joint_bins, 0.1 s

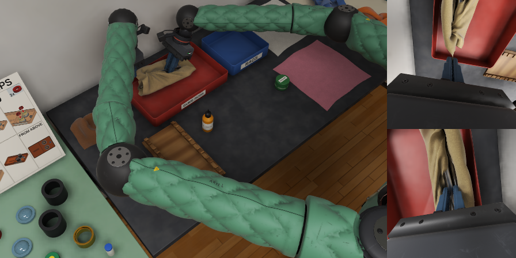R joints 79 13 -85 61 96 -68 -49, 979 102 36, 3 43 -90, 100 4 6, 11. L joints 88 35 -88 72 88 -89 -53, 970 260 119, 0 0 -100, -100 0 0, 2. Torso joints 669. Base. Camera 106 683 1091, 46 -37 -81, -62 -78 0

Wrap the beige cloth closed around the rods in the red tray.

128 128 128 128 128 128 128 14 128 128 128 128 128 128 128 7 128 128 128 128
